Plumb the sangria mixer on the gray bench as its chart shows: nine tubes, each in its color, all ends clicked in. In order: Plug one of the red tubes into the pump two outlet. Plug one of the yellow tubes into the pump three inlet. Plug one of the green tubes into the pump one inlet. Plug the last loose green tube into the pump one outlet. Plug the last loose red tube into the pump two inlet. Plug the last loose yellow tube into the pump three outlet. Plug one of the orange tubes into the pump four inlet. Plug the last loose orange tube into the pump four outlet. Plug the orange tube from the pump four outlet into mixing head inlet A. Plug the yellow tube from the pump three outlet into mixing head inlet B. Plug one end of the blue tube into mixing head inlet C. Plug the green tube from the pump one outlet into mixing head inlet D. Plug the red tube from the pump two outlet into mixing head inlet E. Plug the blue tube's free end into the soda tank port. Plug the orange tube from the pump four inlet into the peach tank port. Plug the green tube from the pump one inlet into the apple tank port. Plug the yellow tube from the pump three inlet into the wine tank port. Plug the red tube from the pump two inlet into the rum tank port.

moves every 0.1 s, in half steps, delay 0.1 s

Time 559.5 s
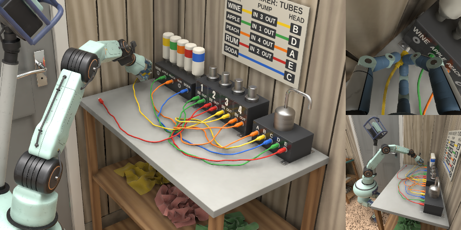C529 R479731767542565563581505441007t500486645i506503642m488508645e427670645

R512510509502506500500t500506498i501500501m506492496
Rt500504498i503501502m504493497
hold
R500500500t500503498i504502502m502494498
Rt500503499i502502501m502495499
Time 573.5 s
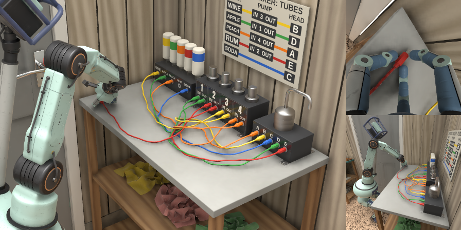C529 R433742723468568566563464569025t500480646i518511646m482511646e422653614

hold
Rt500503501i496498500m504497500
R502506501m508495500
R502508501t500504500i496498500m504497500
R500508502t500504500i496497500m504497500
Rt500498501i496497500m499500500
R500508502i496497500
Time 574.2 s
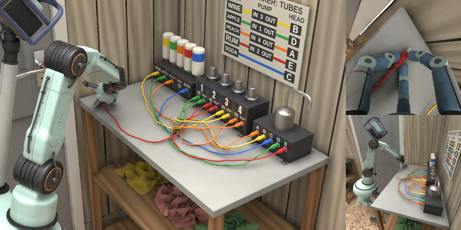C529 R433742723468568566563464569015t500486646i514508646m487509647e423653615

R500510502t500501499i497498498m504495497
R500510502500500500500t500504498i494497496m508493495
Rt500506498i492496495m511491494
hold
R502504501
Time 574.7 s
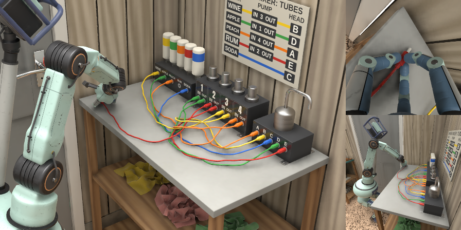C529 R433743723468568566563464569009t500487645i508505644m488509646e423653615

R502496501t500505498i495497497m509491494
R500486502
R499472502t500505498i499499499m507492496
R500464500t500504498i502501501m505492497
R500468500
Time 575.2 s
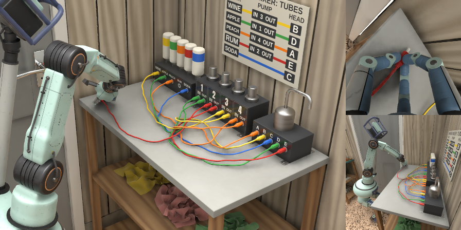C529 R433740723468568566563464569007t500486646i506503643m489509646e422652614

R500476500
R500486500t500502499i502501501m502494498
hold
Rt500503499
hold
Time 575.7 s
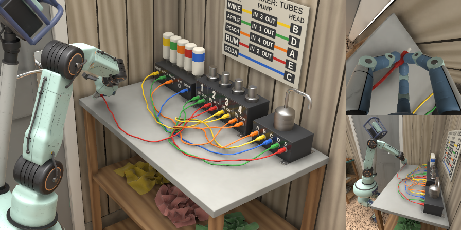C529 R433734723468568566563463569010t500485646i508505644m488508647e421651611

R500498500
R504482501500506500500
R513466501498514499500
R523462503495522497500
R532468507493530497500
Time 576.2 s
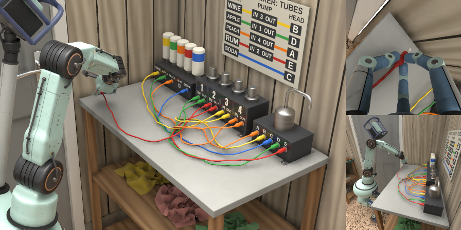C529 R434730723472569567566464566011t500485646i509505644m487507647e420650609

R543476510494534499500
R550482511494538499500
R552490513491538498500
R554494512491538498500t500505497i499500499m504495497
R556498512494538499500t500506497i498499499m505495497
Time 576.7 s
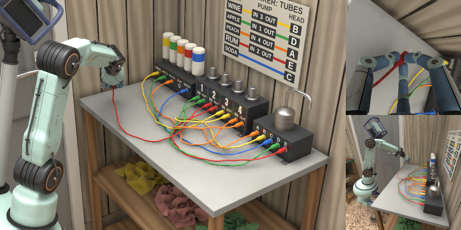C529 R447724726494574568583466544011t500485646i509505644m487507647e419650607

R558500509496538501500t500507497i497498498m506494496
R558502509496540499500i497498498m508493495
R558504511496540499500t500507497i496498498m508492495
R560504511498540500500m509492495
R561504508500540500500t500508496
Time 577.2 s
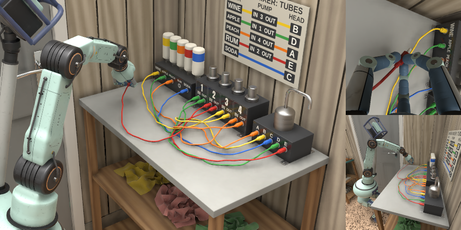C529 R461724728515576563593468517008t500486646i507504643m488508646e420651612

R561504508501538498500i499499499
R561508508503538497500
R563508508505540497500
R564510510505540495500m508491494
R568514511504540493500
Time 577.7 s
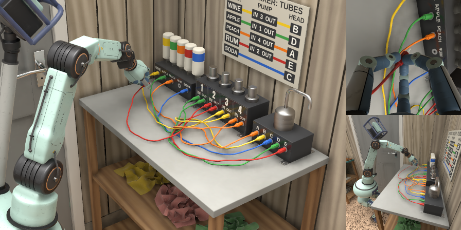C529 R481726731539575554592467479007t500486645i506503642m488508646e424655620

R569516515506538492500
R568518517506532492500
R562522520504526493500
R548520520503518493500
R532516515501510496500
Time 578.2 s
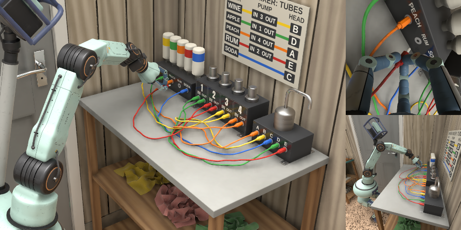C529 R499730735558570542579465450007t500486645i506503642m488508646e429662632

R516510507t500506497i501500501m506491496
Rt500505498i502501502m504492497
hold
hold
Rt500504498i501501500m503494497
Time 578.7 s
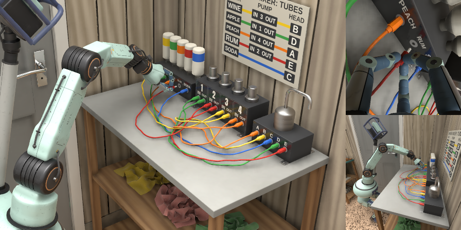C529 R503732737561568540576463447008t500486646i507504643m488508647e430665635

R500500502t500503498i502501500m503495498
R508500508
R516502515501502504500i501501501m503495498
R517502512510502508500
R513500505520500514500
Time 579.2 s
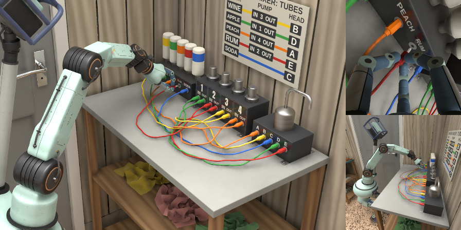C529 R505732738560569540576464446010t500485645i509505644m487508647e431666637

R511498502522500515500
R511500502520500514500
R505500503502500500500
R503500505480500486500t500504499m504496498
R500500510471500480500
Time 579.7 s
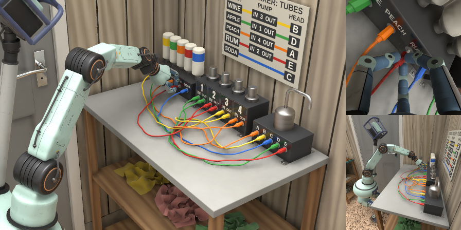C529 R508732739555568549579479442011t500485645i509505645m486507647e433666635

R500500510468500477500t500505498i498499499m506495497
R499500506468500477500t500506497i497498498m508495496
R501502506471500480500i496498498m509494495
R503500503495500495500t500507497i496498498m510494495
R506500501517500510500t500507497i497498498m511493494
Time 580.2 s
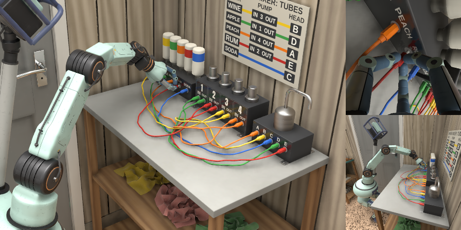C529 R508732741567568530572450452009t500486645i507504643m486507647e432671644

R508498498524500515500
R506502501517500512500
R506500501510500506500i499499499
hold
hold
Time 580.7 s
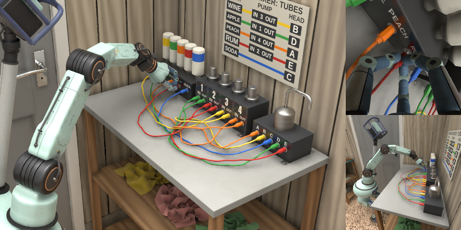C529 R509732740561569539576463446007t500486645i505503642m487508646e433669640

hold
R500500500t500504498m505496497
R498500499t500499500i500500501m501500500
R495500497t500498500i502501500m498501500
R493500496t500498500
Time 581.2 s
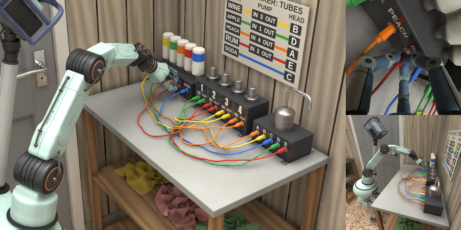C529 R508732740561569539576464446007t500486645i505503642m487509646e433669639

R488500491500498500500
R485500487502496500500
R483500488502496500500i502501501m499500500
R485500489i505503502
R490500494500498500500t500499501i507504503m499500500
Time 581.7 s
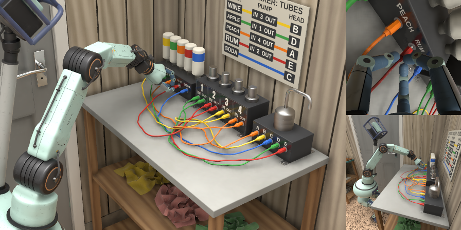C529 R504732738560568542577464448012t500484645i508504642m486509646e431666636

R497502497t500498501i506504503m499500500
Ri505503503
hold
Rt500504500i498499501m504497500
hold
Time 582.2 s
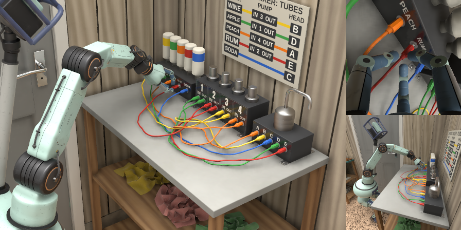C529 R504732737560568542577464448019t500482646i515509646m485509646e431665635

Rt500504500i496498500
Rt500504500i496498500m504497500
Rt500504500i496498500m504498500
Rt500504500i496498500m504498500
Rt500504500i496498500m505498500
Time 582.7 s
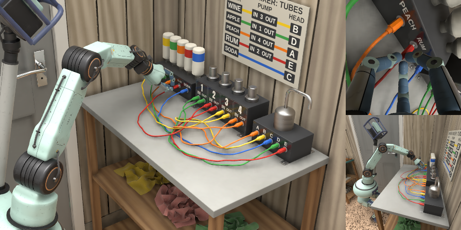C529 R504732737560568542577464448006t500489646i510506647m491505647e431665635

Rt500504500i496497500m504497500
Rt500504500i496497500m504497500
Rt500501500i498499499m502499499
Rt500506497i491495495m509495495
R500500500t500507496m510495494
Rt500507497
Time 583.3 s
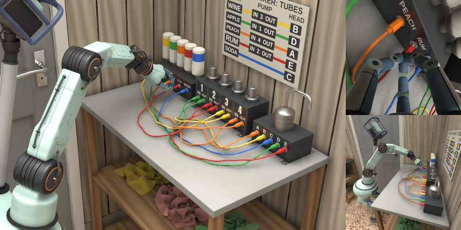C529 R504732737560568542577464448000t500492647i507504647m494503647e431665635

hold
Rt500507497i491495495m510494495
R500500500502500501500t500508496i490494494m511494494
R502498501505500505500i489493493m512493493
R507498503508500506500t500506497i492495495m509495495
R509498504507500504500i491495495
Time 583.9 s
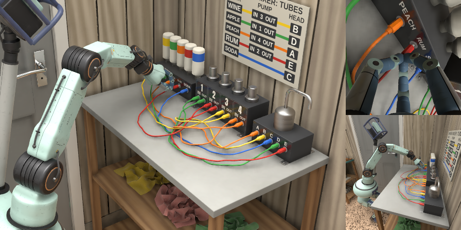C529 R504732737559568543578466448000t500493647i506503647m494503647e431664634

R512498507t500507496i490495494m510494493
R517496512t500509496i489494494m512493493
R518498514492500494500t500510495i488493493m513493492
R514498515482500486500m516493491
R512502518478500483500t500507496i494496496m512497494
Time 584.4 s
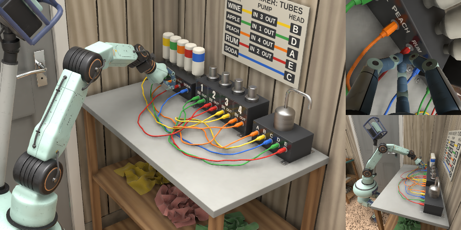C529 R506731738558568544579468447000t500492647i505503646m491502648e432666636

R514504517482500484500
R517504512499500496500
R516504507514500507500
R508504500516500509500
R501502498512500506500
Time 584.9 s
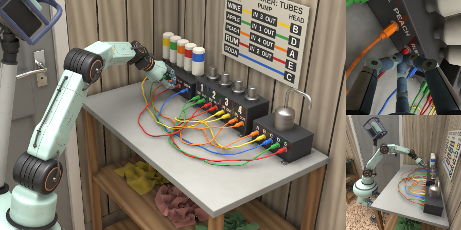C529 R506730739562569538576459450001t500491647i504503646m489502648e432668639

R500502498
R500502500
hold
hold
R500500500t500506497
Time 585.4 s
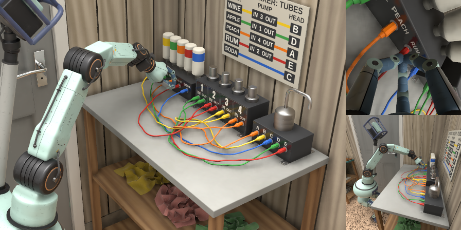C529 R506730738560568542577464448000t500493646i505504646m492503648e432666636

R498500499t500502499i498498498m507498496
Rt500494500i505502499m498503498
R498502499t500489500i510505500m492506499
R496504499i510505500
R495506497
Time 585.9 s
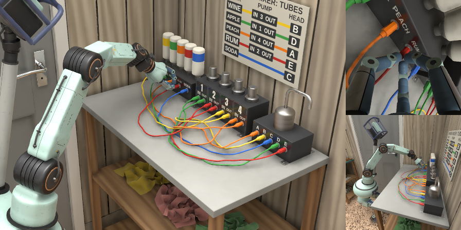C529 R506730738560568542577464448010t500486646i510506646m489506646e431666636

R495506497
R495506497
R496504499
hold
hold
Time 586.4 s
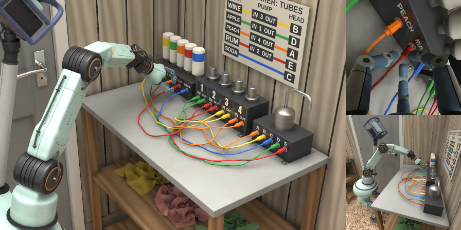C529 R504732738560568542577464448020t500482646i516509646m484509647e431665636

hold
Rt500505500i497498500m505498500
R500500498
Ri496498500m505497500
Rt500505500i496498500m505497500
Ri496498500m505497500
Rt500504500i496498500m505497500
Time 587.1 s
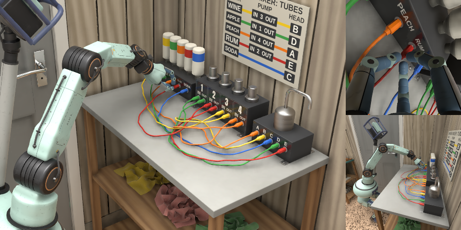C529 R504732737560568542577464448008t500488646i512507646m490506647e431665635

Rt500505500i496498500m505497499
Rt500505500i496498500
Rt500505500i496497500
Ri496497500
Rt500507499i495497499m505496499
Ri494496499
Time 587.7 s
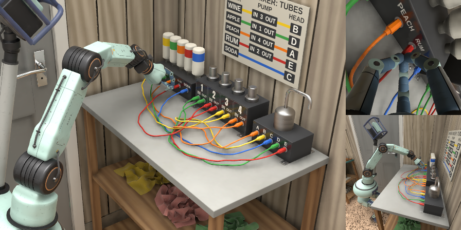C529 R504732737560568542577464448000t500493648i508505648m493504647e431665635

Ri493496499m506496499
Ri495497497m505496497
Rt500518490i479487485m521487485
Rt500530479i466480468m535480468
Rt500537469i459476454m542476453
Rt500537470i460476455
Rt500536471i461476456m541475454
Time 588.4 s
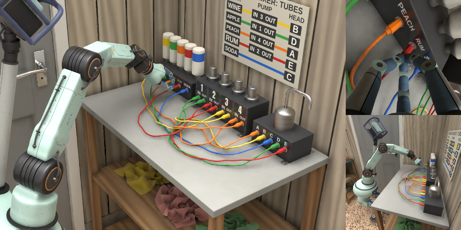C529 R504732737560568542577464448000t500496648i505504648m494504649e431665635

Rt500532476i464477463m538477461
Rt500529479i467479469m535479467
Rt500525483i471481475m531481473
R503500503502500501500t500521487i475484480m527483479
R504500501505500503500t500518490i480486485m522486484
R507500503507500504500t500514493i485489490m517489489
R509500504507500504500t500510495i491493494m511492493
R514500507507500503500t500510495
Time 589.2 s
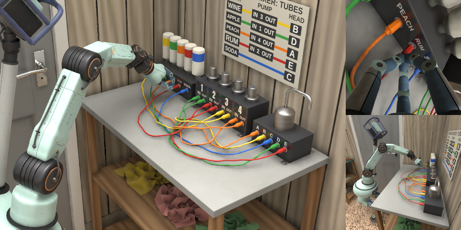C529 R504732737558568544578467447000t500495648i505505648m494504649e431665635

R517500512504500501500i490493494m512492493
R515500513495500497500t500512494i488492493m514491492
R516498515487500489500t500513493i487491492m516491491
R516502517480500484500t500511495i490493494m514493492
R514502517478500485500
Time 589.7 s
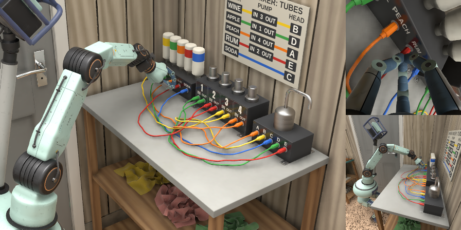C529 R506731738559569543578466447000t500494649i505505648m491503650e432666637

hold
R517504510506500501500
R513504503516500509500
R503504497516500507500
R497502495509500502500
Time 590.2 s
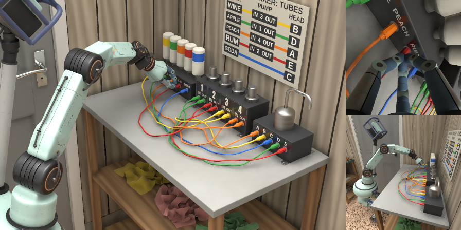C529 R507730739561569539577460450000t500494649i505505648m491504650e432668639

R497502497504500501500
R500500500
hold
Rt500511494i490492493m514492492
Rt500508495i492493494m512493493
R498498499t500498497i501498496m503499495
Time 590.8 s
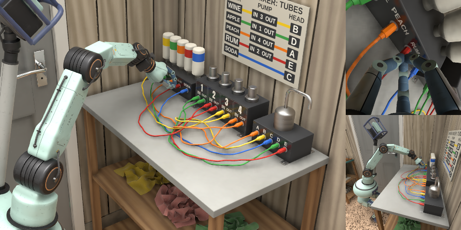C529 R506730739560568542577464448000t500495649i505505648m493504649e432666637

R495496497t500486499i510503498m493504497
R490492494t500484499i513505499m489507498
R488488491
R483484488i507504501
R478476485
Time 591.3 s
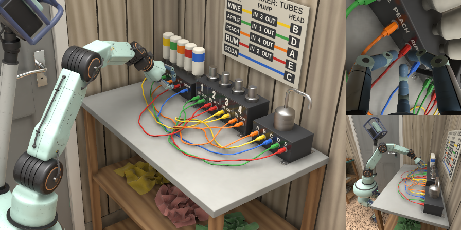C529 R504729738560568542577464448021t500480647i516509646m485509646e431664635

R475466481
R466456475499500502500
R454448468497500505500
R443444460495500505500
R436442455494500508500
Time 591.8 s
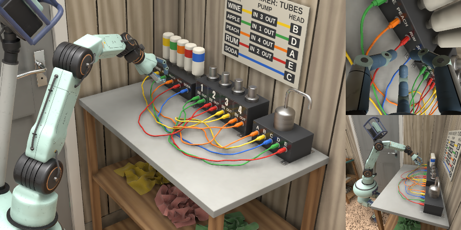C529 R494717730559569541578464448026t500478647i518511647m482511647e426658626

R434440454494500508500
R436438455496500507500
R439442459496500507500
R443452460494500508500
R461478472496500507500
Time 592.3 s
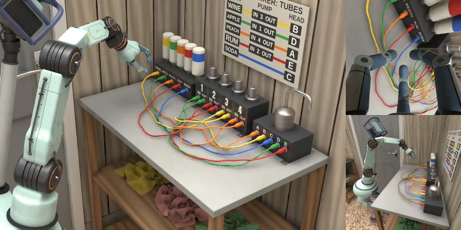C529 R477701718555574538580467450027t500478647i518511647m482511647e419651612

R488512491497500505500
R503526503
hold
hold
hold
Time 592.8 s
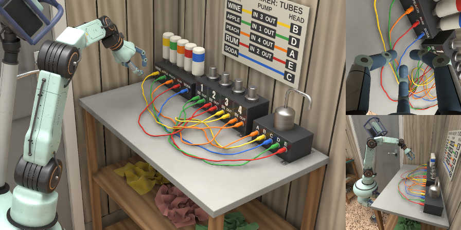C529 R474703716553577537581468451027t500478647i518511647m482511647e418650609

hold
hold
hold
hold
hold
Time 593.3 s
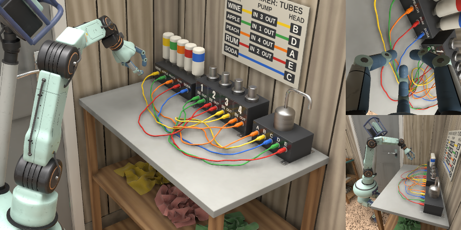C529 R474702716553577537581468451027t500478647i518511647m482511647e418650609

hold
hold
hold
hold
hold
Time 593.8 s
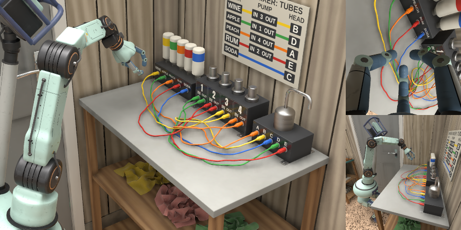C529 R474702716553577537581468451027t500478647i518511647m482511647e418650609

done
